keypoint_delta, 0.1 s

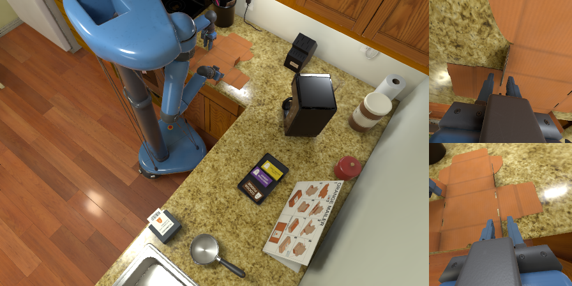R 58 1365 1160, 44 71 56, 78 0 -62, 30. L -21 1408 1439, -8 99 -9, 79 1 -62, 30. Base. Camera 1458, 2 90 44, 100 -2 0

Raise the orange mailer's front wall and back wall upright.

R494528499511479515511479515 L530518536478493472478494472
